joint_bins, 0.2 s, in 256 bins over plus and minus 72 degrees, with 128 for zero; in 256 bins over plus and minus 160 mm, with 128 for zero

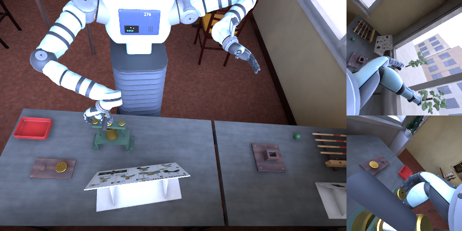R joints 67 46 -81 98 123 -142 -137, 419 -243 236, 0 -1 -100, -19 -98 0, 31, tips 12 17 105, 20 61 105, 5 61 105. L joints -14 117 17 138 37 -78 -117, 456 362 617, 94 -28 17, -33 -88 35, 81, tips 13 10 103, 18 -89 104, 3 -89 105. Torso joints 376. Base. Camera 954 -74 1094, -52 21 -83, 18 98 13

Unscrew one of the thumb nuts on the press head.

135 126 121 112 148 138 148 97 128 128 128 128 128 128 128 128 128 128 128 128 128 128 128 128 255 128 128 128 128 128 128 128 128 128 128 128 128 128
